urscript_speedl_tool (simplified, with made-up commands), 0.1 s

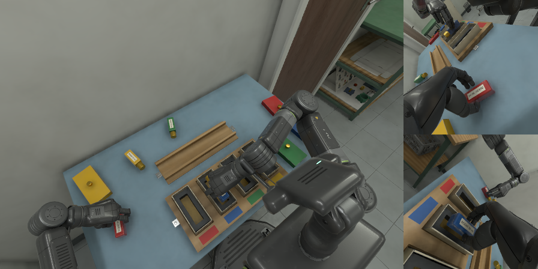R 49 695 223, -18 96 23, -81 -1 -58, 27, tips 16 25 124, 24 67 125, 7 67 125, -10 43 56, -22 42 51. L -308 748 118, 0 100 0, -93 0 -36, 41, tips 15 -19 125, 24 -75 125, 6 -75 125, -10 -40 66, -22 -39 59. Base. Camera 1586, -1 84 54, 100 1 0

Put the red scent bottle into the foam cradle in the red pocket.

right: speedl(in_tool([0.013, 0.000, 0.041, 0.00, 0.00, 0.00]), a=5)
right: rq_move(222)
right: set_thumb([0.000, 0.000, 0.000])
right: set_index([0.000, 0.000, 0.000])
right: set_middle([0.000, 0.000, 0.000])
right: set_ring([0.000, 0.000, 0.000])
right: set_little([0.000, 0.000, 0.000])
left: speedl(in_tool([-0.004, 0.001, 0.011, 0.00, 0.00, 0.00]), a=5)
left: rq_move(191)
left: set_thumb([0.000, 0.019, -0.005])
left: set_index([0.000, -0.018, 0.000])
left: set_middle([0.005, -0.026, 0.000])
left: set_ring([0.000, 0.000, 0.000])
left: set_little([0.000, 0.000, 0.000])
set_base([0.000, 0.000, 0.00])
